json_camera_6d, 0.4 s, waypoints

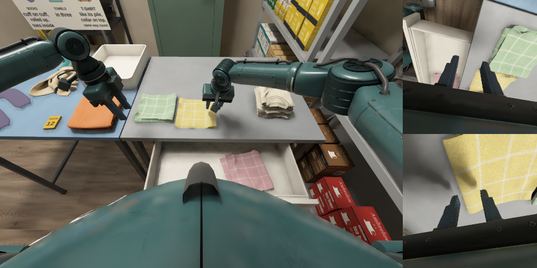R 50 -117 689, -11 33 94, -99 -5 -9, 38. L -247 -74 523, 21 60 78, 1 -79 61, 40. Base. Head 0 53. Camera 1346, 0 -61 -79
{"right": {"position": [0.050, -0.117, 0.689], "rotation": [-0.014, 0.942, -0.334, -0.994, -0.049, -0.094], "gripper": 0.038}, "left": {"position": [-0.247, -0.074, 0.523], "rotation": [-0.978, 0.122, 0.167, 0.006, -0.793, 0.609], "gripper": 0.040}, "base": [0.000, 0.000, 0.000], "head": [0.000, 0.919]}

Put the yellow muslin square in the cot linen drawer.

{"right": {"position": [0.049, -0.096, 0.717], "rotation": [-0.014, 0.942, -0.335, -0.994, -0.049, -0.094], "gripper": 0.042}, "left": {"position": [-0.247, -0.074, 0.523], "rotation": [-0.978, 0.122, 0.167, 0.006, -0.793, 0.609], "gripper": 0.040}, "base": [0.000, 0.000, 0.000], "head": [0.000, 0.918]}
